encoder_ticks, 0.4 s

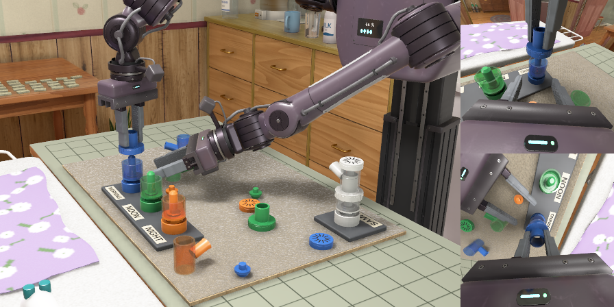R joints 110 18 -138 54 -66 40 -145, 645 -261 988, 0 0 -100, 100 3 0, 25. L joints 85 -2 -127 71 8 -23 -72, 609 -222 924, 61 -69 -39, -75 -66 0, 58. Torso joints 746. Base. Camera 1348 631 1371, -70 -62 -35, -67 74 1
3305,2247,473,2658,1298,2502,397,25,3020,2029,603,2861,2143,1787,1229,58,746,0,0,2048

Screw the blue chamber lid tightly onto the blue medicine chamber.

3282,2251,477,2659,1316,2484,408,19,3020,2029,603,2861,2143,1787,1229,58,746,0,0,2048
